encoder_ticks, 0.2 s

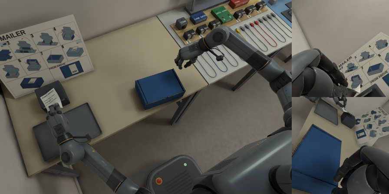R joints 36 53 -27 85 -89 70 131, 573 -168 993, 2 4 -100, 38 93 5, 10, tips 17 34 123, 25 60 125, 6 60 125, -13 40 67. L joints 8 14 21 71 -42 28 53, 657 455 958, 90 0 -45, -45 -1 -90, 0, tips 17 -43 122, 24 -54 124, 6 -52 123, -13 -42 57. Torso joints 700. Base. Camera 213 316 1791, 34 -26 -90, -49 -87 7
2452,2656,1739,3011,1037,2849,3535,10,17,34,123,25,60,125,6,60,125,-13,40,67,2135,2207,2292,2857,1574,2365,2654,0,17,-43,122,24,-54,124,6,-52,123,-13,-42,57,700,0,0,2048

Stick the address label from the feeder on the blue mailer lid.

2453,2654,1738,3009,1036,2848,3534,10,17,33,124,25,60,125,6,61,125,-13,41,66,2070,2232,2272,2963,1561,2321,2724,0,18,-51,119,23,-46,121,6,-48,121,-13,-43,56,700,0,0,2048
